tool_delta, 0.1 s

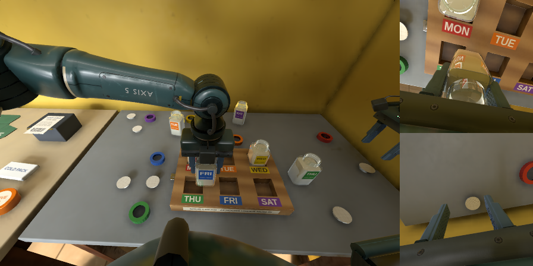R 532 325 307, -1 100 -1, 3 1 100, 60. L 15 329 235, -1 100 1, 100 1 -2, 54. Base. Head -8 41. Camera 444, 0 66 75, 100 0 0

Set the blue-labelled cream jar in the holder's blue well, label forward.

R458499529500499500500 L497548500500500501490 B500500500
